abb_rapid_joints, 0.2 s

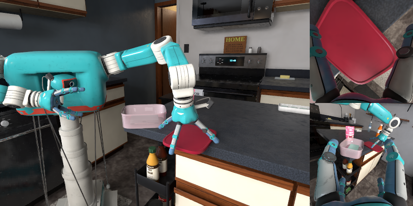R joints 89 36 -94 121 141 21 67, 357 139 117, 8 99 -15, 83 -15 -54, 126, tips 0 -73 123, 73 0 123, 0 73 123, -73 0 123. L joints 94 67 -107 64 -72 83 55, 544 508 20, -16 15 -98, 71 70 -1, 126, tips 0 101 103, 100 0 105, 0 -99 105, -100 0 105. Torso joints 418. Camera 1076 301 299, -95 18 -27, 19 98 -2
T_ROB_R: MoveAbsJ [89.2,36.4,-93.6,121.2,141.4,20.8,66.6], vmax, fine, tool0;
T_ROB_R: g_MoveTo 126.1;
T_ROB_R: Set_thumb [0.0,-72.6,123.1];
T_ROB_R: Set_index [72.7,0.0,123.5];
T_ROB_R: Set_middle [0.0,73.0,122.8];
T_ROB_R: Set_ring [-72.8,0.0,123.0];
T_ROB_L: MoveAbsJ [94.2,67.3,-107.3,64.4,-71.9,82.6,55.3], vmax, fine, tool0;
T_ROB_L: g_MoveTo 126.1;
T_ROB_L: Set_thumb [0.0,101.1,103.4];
T_ROB_L: Set_index [99.5,0.0,105.1];
T_ROB_L: Set_middle [0.0,-99.4,105.2];
T_ROB_L: Set_ring [-99.5,0.0,105.1];
Set_torso [417.8];

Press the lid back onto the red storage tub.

T_ROB_R: MoveAbsJ [89.2,36.4,-93.6,121.2,141.4,20.9,66.6], vmax, fine, tool0;
T_ROB_R: Set_thumb [0.0,-71.7,123.1];
T_ROB_R: Set_index [73.2,0.0,123.4];
T_ROB_R: Set_middle [0.0,72.9,122.9];
T_ROB_R: Set_ring [-72.7,0.0,123.1];
T_ROB_L: MoveAbsJ [92.6,67.3,-107.4,64.6,-72.3,80.7,55.4], vmax, fine, tool0;
T_ROB_L: Set_thumb [0.0,101.9,103.5];
T_ROB_L: Set_index [101.3,0.0,103.3];
T_ROB_L: Set_middle [0.0,-101.3,103.4];
T_ROB_L: Set_ring [-101.4,0.0,103.3];
